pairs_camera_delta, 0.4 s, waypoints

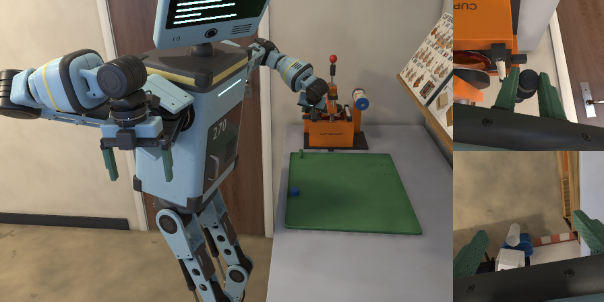R -178 49 847, 7 90 43, 98 0 -18, 110. L 366 -184 1846, -1 31 95, -96 -25 7, 24. Base. Camera 1627, -7 -90 -43

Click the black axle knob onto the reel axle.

R: position x=+0 y=+0 z=+0 rotation rx=-0.1 ry=+0.0 rz=+0.0 | L: position x=+0 y=+0 z=+0 rotation rx=+0.0 ry=+0.0 rz=+0.1 grip=-11 | base forward=+0 left=+0 turn_left=+0.0
